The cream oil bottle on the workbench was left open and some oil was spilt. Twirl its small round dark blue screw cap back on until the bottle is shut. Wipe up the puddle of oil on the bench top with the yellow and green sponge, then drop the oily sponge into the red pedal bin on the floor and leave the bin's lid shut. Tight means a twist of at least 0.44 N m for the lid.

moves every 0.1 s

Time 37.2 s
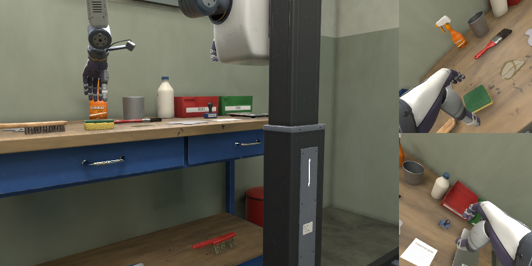C506 R525452640499600500443500582054t515512624i524582625m507582625r490540566l478539559e620390642 L416498532500600501545501411096t516512623i521395624m504394625r487393622l472397603e440386460

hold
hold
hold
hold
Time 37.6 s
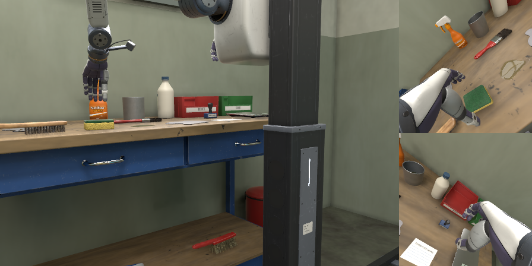C506 R525452640499600500443500582054t515512624i524582625m507582625r490540566l478539559e620390642 L416498532500600501545501411096t516512623i521395624m504394625r487393622l472397603e440386460

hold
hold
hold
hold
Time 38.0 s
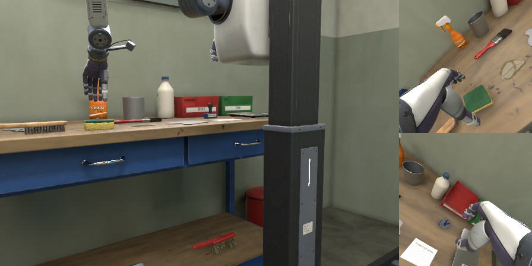C506 R525452640499600500443500582054t515512624i524582625m507582625r490540566l478539559e620390642 L416498532500600501545501411096t516512623i521395624m504394625r487393622l472397603e440386460

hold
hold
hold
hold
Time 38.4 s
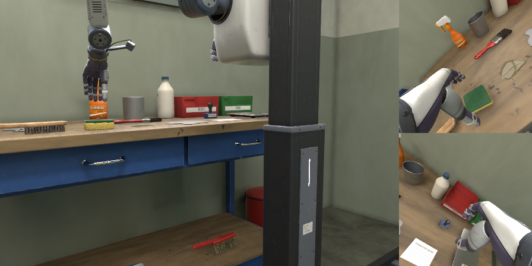C506 R525452640499600500443500582054t515512624i524582625m507582625r490540566l478539559e620390642 L416498532500600501545501411096t516512623i521395624m504394625r487393622l472397603e440386460

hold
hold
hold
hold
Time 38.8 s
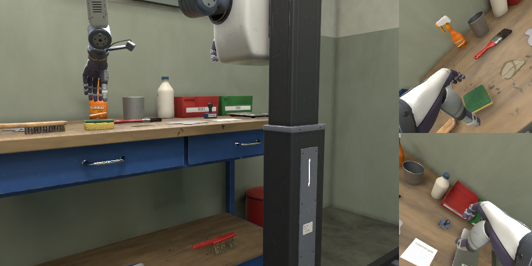C506 R525452640499600500443500582054t515512624i524582625m507582625r490540566l478539559e620390642 L416498532500600501545501411096t516512623i521395624m504394625r487393622l472397603e440386460

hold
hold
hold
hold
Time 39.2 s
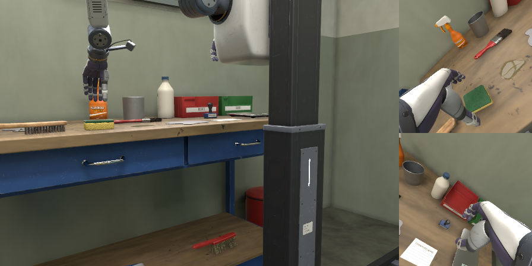C506 R525452640499600500443500582054t515512624i524582625m507582625r490540566l478539559e620390642 L416498532500600501545501411096t516512623i521395624m504394625r487393622l472397603e440386460

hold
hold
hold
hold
